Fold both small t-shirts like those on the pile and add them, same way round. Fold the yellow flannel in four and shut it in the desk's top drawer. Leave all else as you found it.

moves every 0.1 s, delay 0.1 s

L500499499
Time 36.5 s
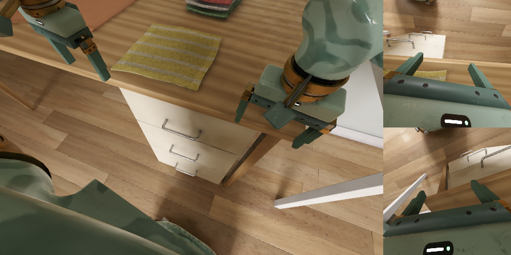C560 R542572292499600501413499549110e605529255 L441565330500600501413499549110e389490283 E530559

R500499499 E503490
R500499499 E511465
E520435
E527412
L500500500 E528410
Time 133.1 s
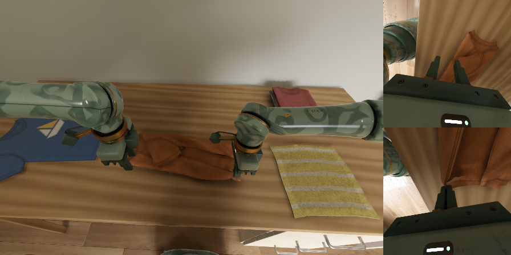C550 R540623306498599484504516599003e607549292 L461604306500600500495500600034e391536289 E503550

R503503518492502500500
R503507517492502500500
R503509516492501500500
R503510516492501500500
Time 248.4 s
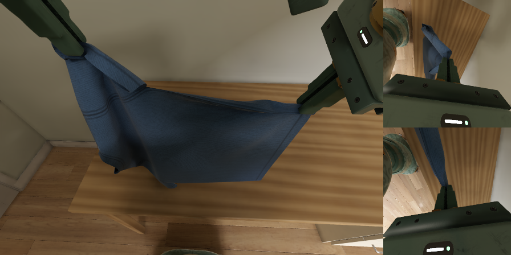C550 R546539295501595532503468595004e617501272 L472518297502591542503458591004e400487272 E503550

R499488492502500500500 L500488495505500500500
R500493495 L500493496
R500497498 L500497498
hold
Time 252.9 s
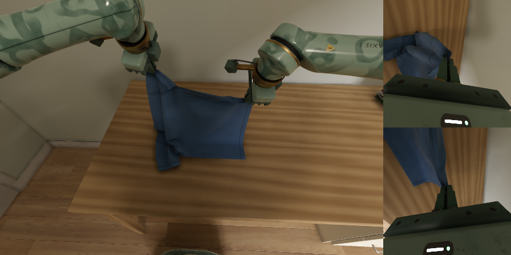C550 R548584352502589545503455589004e610527290 L474566364502583556525445580004e408532301 E503550

R501522521 L502524526504503501500
R501521521502500500500 L502523525504503501500
R501521521 L502523525504503501500
R501522522503500500500 L501523526505503502500
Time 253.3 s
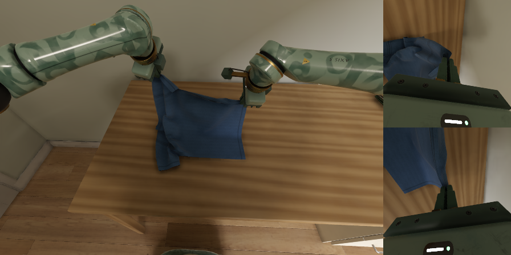C550 R548593360502589546504454589004e606534293 L475575374502580560528442577004e412541303 E503550

R501521522504500500500 L501523526505502502500
R501520522504500500500 L502523526504502501500
R500520522503500500500 L501523526504502501500
R501521522504500500500 L501523526505502501500
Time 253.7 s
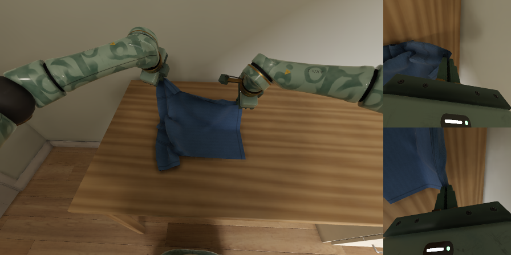C550 R549604371502587550503450587004e602540296 L475587387502577564533439572004e417547304 E503550

R501520522504500500500 L502522526505502501500
R501520522504500500500 L502523526505502501500
R501520523504500500500 L501522527505502501500
R500520523504500500500 L501523527504502501500
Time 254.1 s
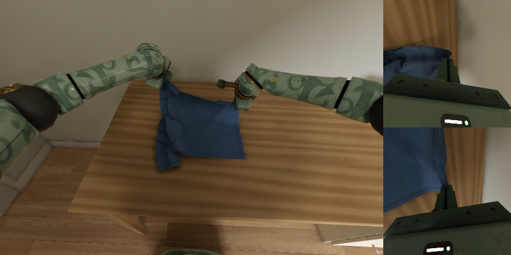C550 R549613381502584553503446584004e596547298 L475598398502573568536436568004e424553306 E503550

R500519522504500500500 L502522527504502501500
R501518520503500500500 L502520526505502502500
R501511513 L501511516
R500502505502500500500 L500502505
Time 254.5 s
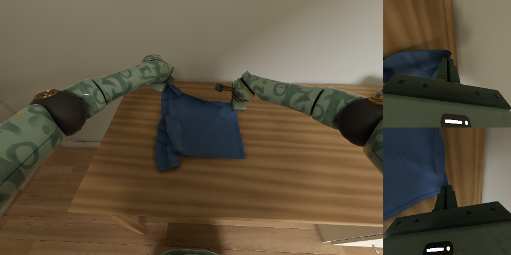C550 R550622389502582557503443582004e587555300 L476608408502570571540434563004e437557307 E503550

hold
hold
hold
hold
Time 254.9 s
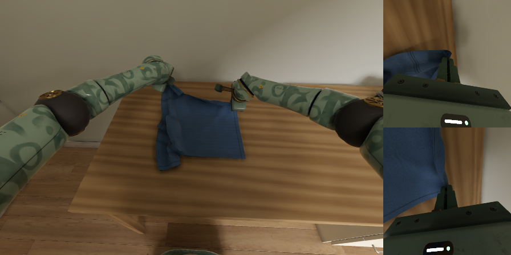C550 R550622390502582558503442582004e586555300 L476608409502569572540433563004e439558307 E503550

R500499500 L500498500
L500498500
hold
L500499500
hold
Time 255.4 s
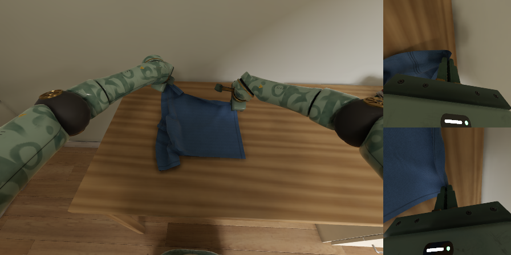C550 R550622390502582558503442582004e586555300 L476608409502569572540433563004e439558307 E503550

hold
R500499500
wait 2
R500498499e503500501 Le497500502
Re505501502 L500498499
Re506502502 Le492504503
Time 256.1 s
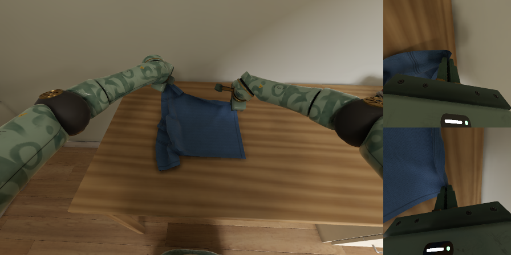C550 R550621390502582558503442582004e586555300 L476608409503569572540433563004e439557307 E503550

Re507503503 Le492506504
Re508505503 Le491508504
Re509506504 Le490510505
R500497500e510506505 Le489510506
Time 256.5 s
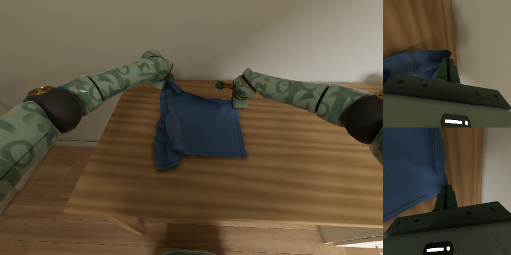C550 R550617388502582558503442582004e589552299 L476603407502569572540433563004e435555307 E503550

Re510507505 L500499499e489512506
Re510507505 Le489512506
Re510508505 Le490512507
R500499499e510509505 Le490513507
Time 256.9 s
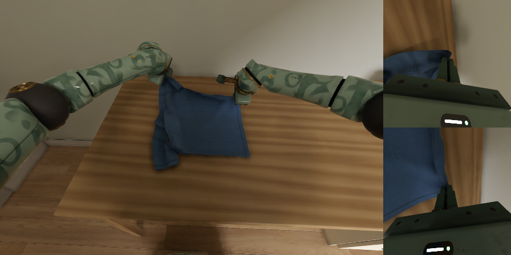C550 R549608385502582558503442582004e593547298 L476595404502569572540433563004e430552306 E503550

Re509509505 Le491514507
Re508508505 L500499499e492513507
Re507508505 Le493512507
R500500499e507509505 Le493512507
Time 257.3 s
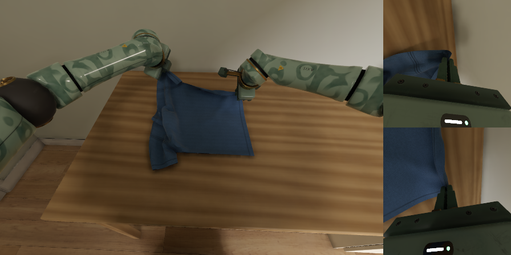C550 R549599380502582558503442582004e597541296 L476585399503569572540433563004e426549305 E503550

Re507509505 L500500500e494513508
Re507509506 Le494513508
Re506510506 L500500499e494513508
Re505508505 Le495511507
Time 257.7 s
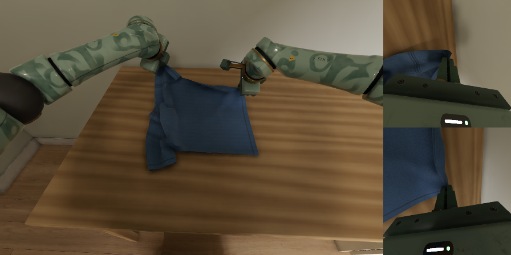C550 R549590376502582558503442582004e600536293 L475577395502569572540433563004e423545303 E503550

R500500499e504506504 Le497508505
Re502505503 L500500500e498506504
Le499504503
R500501500 L500501499
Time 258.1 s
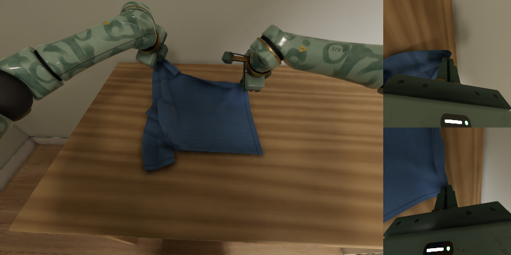C550 R549584373502582558503442582004e602533292 L475570392503569572540433563004e421543302 E503550

hold
hold
R500500499
hold
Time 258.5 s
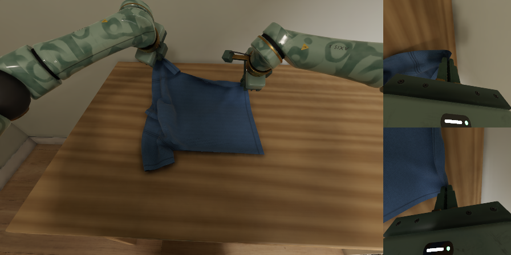C550 R549583372502582558503442582004e602532291 L475569391502569572540433563004e421542302 E503550

hold
hold
R500505505497500500500 L500509506500502502500
R501510511495500500500 L501518514500503503500
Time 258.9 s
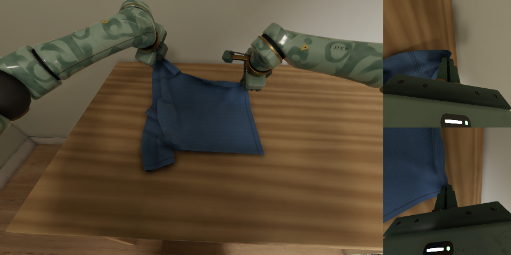C550 R549583372502582557503443582004e602532291 L475569391503569572540433563004e421542302 E503550

R501513513494500500500 L500523517500504504500
R501513512494500501500 L500523516500504504500
R501511510494500501500 L500522514501504503500
R500511509494499500500 L501523514501503503500
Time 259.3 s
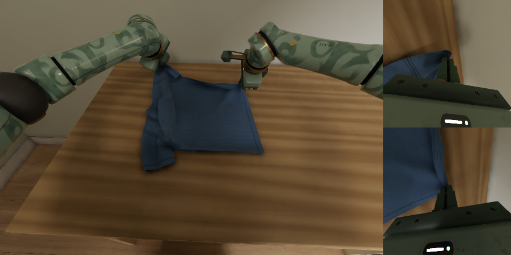C550 R549589378502587549504451587004e596535294 L475580398503570571547436561004e426545303 E503550

R500511509494499500500 L500524514501503504500
R500511508495500500500 L501524512500503503500
R500510507495501500500 L501523511501503503500
R500509505495500500500 L500522510501503503500
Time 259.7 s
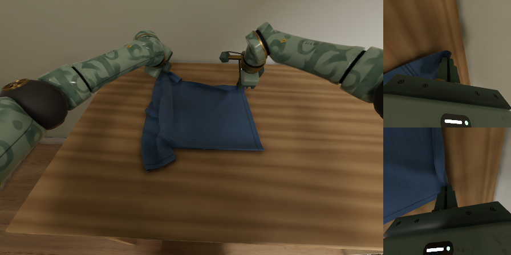C550 R549594381502591541503459591004e588537297 L476590404503570571553438559004e433549304 E503550

R500506503496500500500 L500514506
L500504502
hold
hold
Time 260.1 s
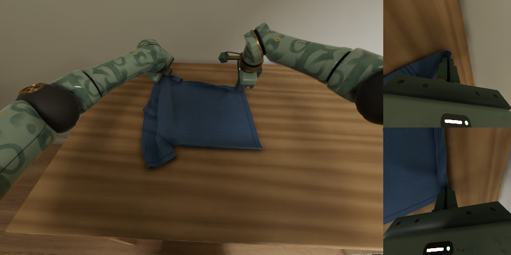C550 R549596383502593537503463593004e583538298 L476596406503570572555439557004e438552304 E503550

hold
hold
R500499499
R500499498
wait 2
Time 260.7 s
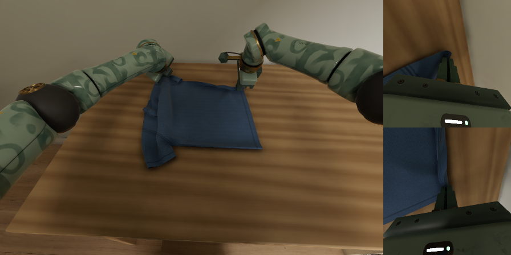C550 R549596382502593537503463593004e583538298 L476596406503570571555439557004e438552304 E503550

hold
R500499500500500500520 L500498500500500500520
hold
R500499500 L500497500
R500498500 L500497500
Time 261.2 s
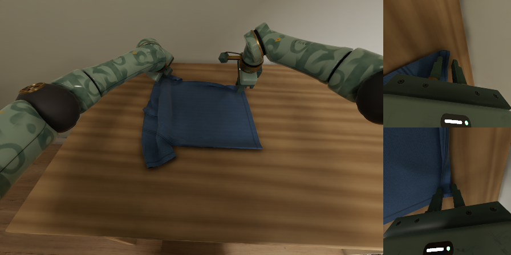C550 R550596382502593537503463593024e583538298 L476595406503570571555439557024e438551304 E503550

L500496501
R500498500
R500499500
L500499499
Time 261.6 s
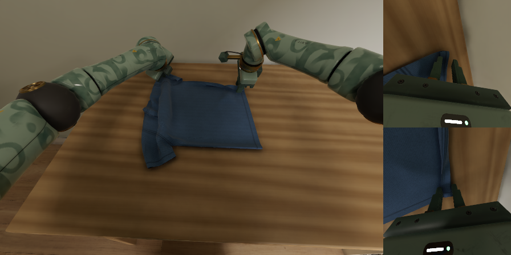C550 R550596383502593537503463593024e583538298 L476594407503570571555439557024e438551304 E503550

hold
hold
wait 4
R500499509501500500500 L502499505502500500500
R501499518 L503499510504500500500
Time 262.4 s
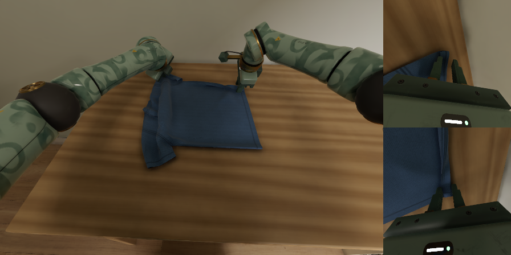C550 R550596383502593537503463593024e583538299 L476594407503570572555439557024e438551304 E503550

R501499519502500500500 L503500511504500500500
R500498516 L502500509504500500500
R500498512502500500500 L502498507505500500500
R500498508502500500500 L501499505505500500500
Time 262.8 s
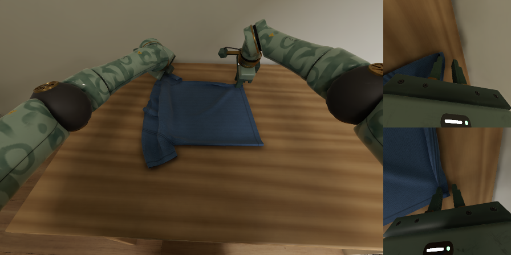C550 R550596391501592538503461592024e572540300 L477594412503565576555436553024e444551304 E503550

R500497503501500500500 L500497502502499498500
R500493500499500500500 L499492499499497497500
R500485498498500500500 L497484497498497496500
R500477496497500500500 L496478495497497496500
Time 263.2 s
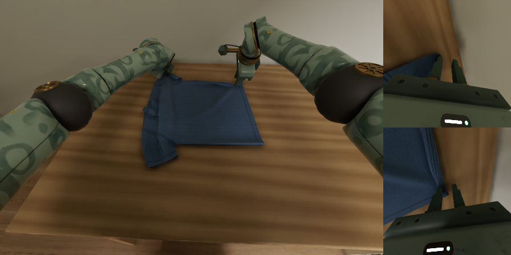C550 R550594392501592538503462592024e567540300 L477592412503564577552433554024e444551304 E503550

R500471493497500500500 L494472492497496496500
R499470490497500500500 L494471491497496496500
R501480492 L495480494
R500492497499500500500 L498493497499499499500
